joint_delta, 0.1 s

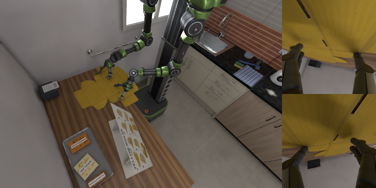R joints -3 -13 99 -34 -46 -71, 532 -202 864, 62 31 -72, -31 94 14, 111, tips 0 -65 145, 12 63 147, -12 63 147. L joints -30 -7 94 -46 -66 -46, 526 52 865, 62 -30 -73, 29 95 -15, 126, tips 0 75 146, 12 -74 147, -12 -74 147. Torso joints 730. Base. Camera 831 674 1834, -40 -42 -81, -81 57 11

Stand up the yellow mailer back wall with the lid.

R490485531519479495497t500503501i500500500m500500500 L524503508525509472500t500498501 B500500500
